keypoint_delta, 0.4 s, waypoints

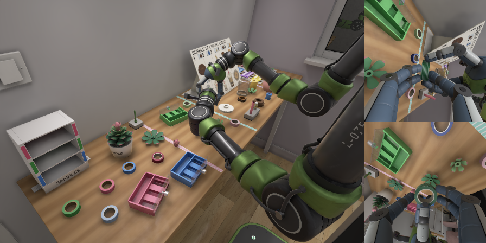R 123 418 764, -27 87 -41, 96 27 -7, 42, tips 0 -30 145, 12 29 147, -12 29 147. L 118 415 738, 12 51 85, 28 -84 46, 11, tips 0 13 144, 12 -15 146, -12 -15 146. Base. Camera 1354, 2 58 82, 100 -4 0

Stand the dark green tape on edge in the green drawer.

R510478512478494503520505500t500488500i500510500m500512500 L495488492499519489503500498t500492497i500508497m500508497
